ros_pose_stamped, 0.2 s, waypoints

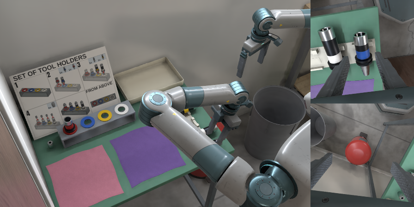R 526 -285 208, 0 0 -100, 0 100 0, 128. L 416 30 79, 5 24 -97, -97 23 0, 56. Base. Camera -103 800 1366, 49 -42 -77, -64 -77 1
right_pose: {position: {x: 0.5262, y: -0.2850, z: 0.2083}, orientation: {x: 0.000, y: -1.000, z: -0.001, w: 0.001}}
right_gripper: {position: 0.1280}
left_pose: {position: {x: 0.4156, y: 0.0304, z: 0.0787}, orientation: {x: -0.616, y: 0.778, z: 0.078, w: 0.096}}
left_gripper: {position: 0.0562}
base: {forward: 0.0000, left: 0.0000, turn_left: 0.000}

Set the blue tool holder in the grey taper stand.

right_pose: {position: {x: 0.5263, y: -0.2848, z: 0.2083}, orientation: {x: 0.000, y: -1.000, z: -0.001, w: 0.001}}
left_pose: {position: {x: 0.4151, y: 0.0323, z: 0.0560}, orientation: {x: -0.616, y: 0.778, z: 0.077, w: 0.096}}
base: {forward: 0.0000, left: -0.0001, turn_left: 0.000}
